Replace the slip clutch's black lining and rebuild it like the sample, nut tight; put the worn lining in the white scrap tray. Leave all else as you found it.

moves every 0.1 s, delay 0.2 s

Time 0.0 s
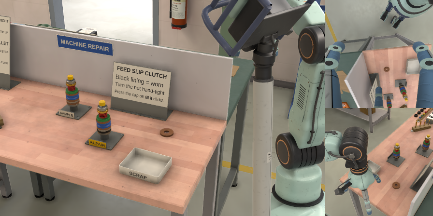C530 R583653601501600499415500448142t500418647i571541647m429541647e603606517

hold
R500497500
R500490500e500491500
R500482500e501482500
R499475501e501477500
R499475502500500500500e501478501
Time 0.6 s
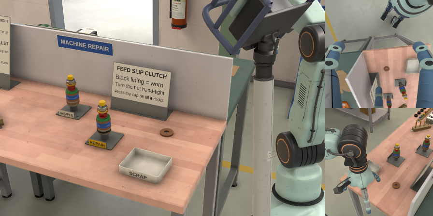C530 R583648600501600500415500448142t500418647i571541647m429541647e603603517

R500477501e501478500
R500480500e501478499
R500484500e502478499
R500493500e502481498
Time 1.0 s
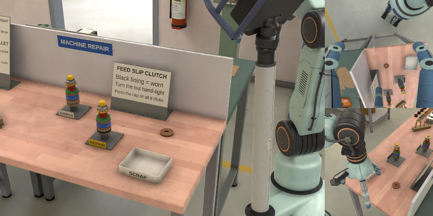C530 R583638601500600500415500448142t500418647i571541647m429541647e604593518

hold
hold
hold
R502498498500500500500
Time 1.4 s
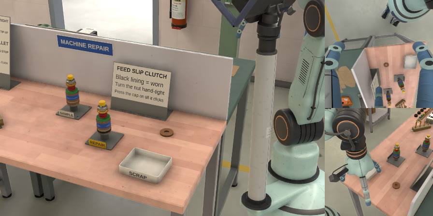C530 R582637601501600499415500448142t500418647i571541647m429541647e604588517

R500499501
B504500500
B516501500
B531501500
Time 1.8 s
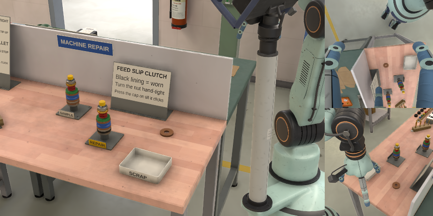C530 R583636601501600499415500448142t500418647i571541647m429541647e604588518

B542502500
B545502500
B538502500
B525501500
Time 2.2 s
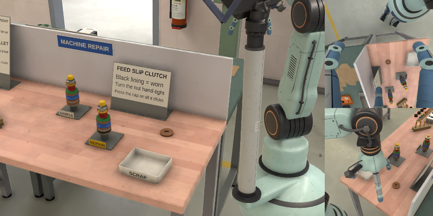C530 R572636617501600499415500448142t500418647i571541647m429541647e595588531

hold
hold
hold
hold
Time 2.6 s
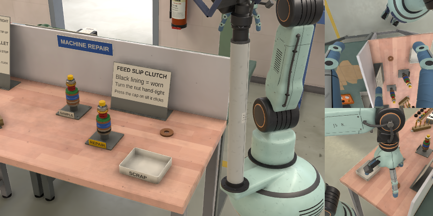C530 R570636620501600499415500448142t500418647i571541647m429541647e591588537

hold
hold
hold
hold
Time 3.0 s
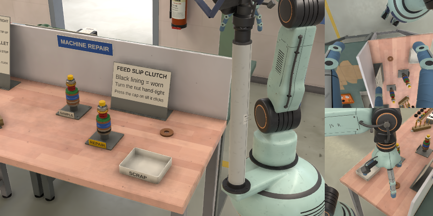C530 R570636620501600499415500448142t500418647i571541647m429541647e591588537

hold
hold
R493501504500503500500t500509500i492495500m508495500
R485503509500506500500t500512500i490494500m510494500
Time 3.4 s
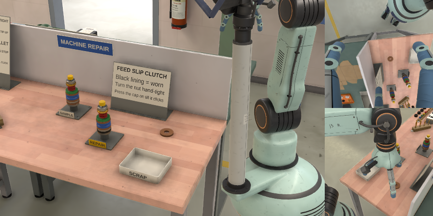C530 R570636620501600499414500449142t500418647i571541647m429541647e591588537

R473507516500511500500t500511500i490495500m510495500
R463511520500515500500t500508499i491495499m509495499
R457514520500516500500t500506500i491495500m509495500
R454516518500517501500t500505500i491494500m509494500
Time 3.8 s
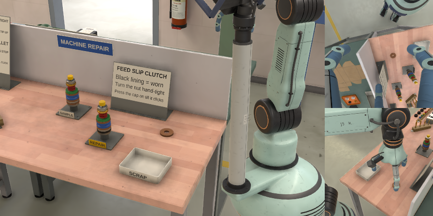C530 R559639626501600499407501462121t500431647i559534647m441534647e590587546

R452517515500517501500t500506500i490494500m510494500
R453517512500516501500t500507500i490494500m510494500
R452517509501516501500t500508500i490495500m510495500
R451518507501516501500t500508500i490494500m510494500
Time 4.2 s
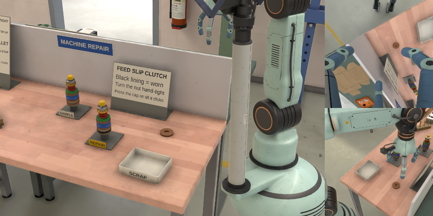C530 R536647633502600499401502489096t500440647i546527647m454527647e584588559

R451519504500515501500t500508500i490494500m510494500
R451519501500515501500t500508500i490494500m510494500
R451519499500515502500t500509500i489494500m511494500
R451519496500515502500t500511500i489494500m511494500
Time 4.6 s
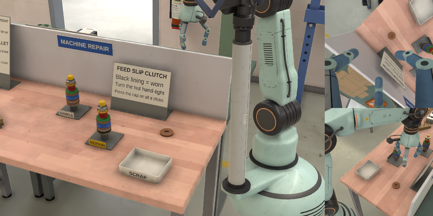C530 R517655635502600499401502510075t500448647i537521647m463521647e574591570

R451519494500514501500t500512500i489494500m511494500
R452518492500513501500t500512500i495497500m505497500
R452519489500514501500t500512500i495497500m505497500
R452519487500514501500t500512500
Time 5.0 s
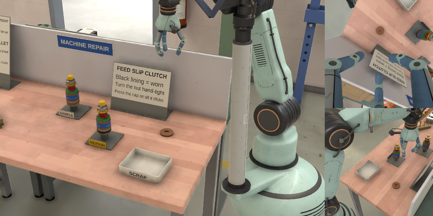C530 R493664631501600499406501534047t500463647i525514647m475514647e562596576

R454519486500513501500t500504499i492495498m508495498
R455519484500513501500t500514494i480488490m520488490
R456519481500513501500t500504499i495497498m505497498
R456519479500512501500t500511497i490495495m510495495
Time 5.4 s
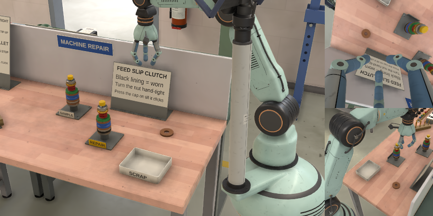C530 R475672626501600500413501550029t500472645i517510645m483510645e549603579

R456519478500512500500t500496503i511507505m489507505
R458519477500512500500i510506504m490506504
R459519475500512501500
R463517475500511501500t500498501
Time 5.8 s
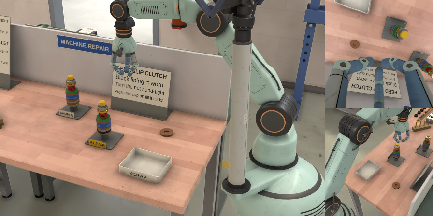C530 R456680616501600500424501565026t500476646i517510645m483510645e534612579

R472513480500508501500
R482508487500505501500
R492503495500503501500
R498501499
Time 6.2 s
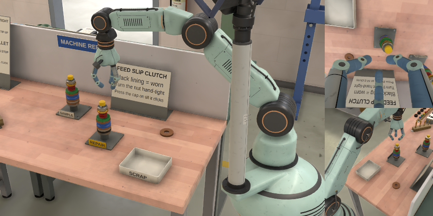C530 R443686607501600500434500575035t500474646i522513646m478513646e525620577

hold
hold
R498506502499503500500
R495514504499507500500
R491524506500512500500
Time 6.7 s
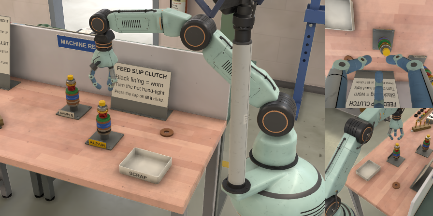C530 R442687607500600500436500576035t500474646i522513646m478513646e524621577

R489531507500515500500
R490533507500514500500
R493530505500510500500
R497523502500505501500
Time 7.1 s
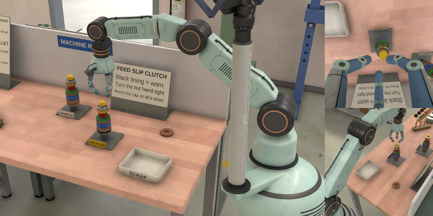C530 R439698610501600499450501586035t500474646i522513646m478513646e519628579

R499515500
R500506500
hold
hold
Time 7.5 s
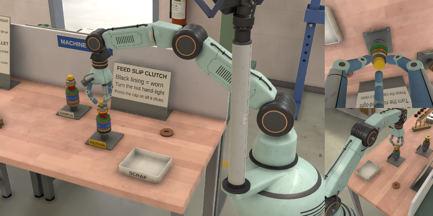C530 R438706611500600499456500590035t500474646i522513646m478513646e518630580

hold
Rt500512500i490494500m510494500
hold
Rt500512500i490494500m510494500
Rt500504498i494496497m506497497
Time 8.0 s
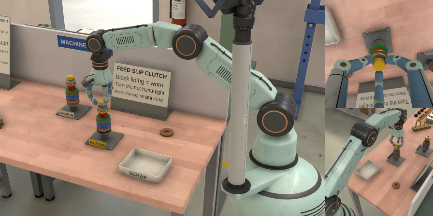C530 R438706611500600500455500590021t500482647i516510648m484509647e518630580

Rt500513492i482489488m517490489
Rt500521486i473484479m526485480
Rt500522486i472483479m527485480
Rt500520488i475485482m524487483
